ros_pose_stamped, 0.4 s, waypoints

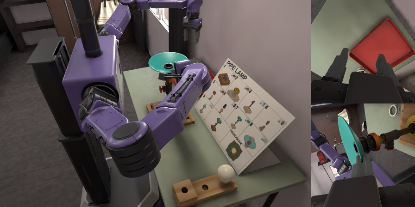R 353 -41 1066, -16 89 -42, 9 -41 -91, 2. L 530 390 992, 0 0 -100, 69 -73 0, 59. Base. Camera 210 -781 1545, 6 76 -65, 99 -12 -5
right_pose: {position: {x: 0.3527, y: -0.0414, z: 1.0664}, orientation: {x: -0.840, y: -0.079, z: 0.044, w: 0.536}}
right_gripper: {position: 0.0023}
left_pose: {position: {x: 0.5297, y: 0.3899, z: 0.9922}, orientation: {x: 0.929, y: 0.369, z: 0.000, w: 0.000}}
left_gripper: {position: 0.0588}
base: {forward: 0.0000, left: 0.0000, turn_left: 0.000}

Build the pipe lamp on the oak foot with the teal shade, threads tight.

right_pose: {position: {x: 0.3530, y: -0.0411, z: 1.0457}, orientation: {x: -0.838, y: -0.079, z: 0.044, w: 0.537}}
right_gripper: {position: 0.0002}
left_pose: {position: {x: 0.5297, y: 0.3900, z: 0.9922}, orientation: {x: 0.929, y: 0.369, z: 0.000, w: 0.000}}
base: {forward: 0.0001, left: 0.0000, turn_left: 0.000}
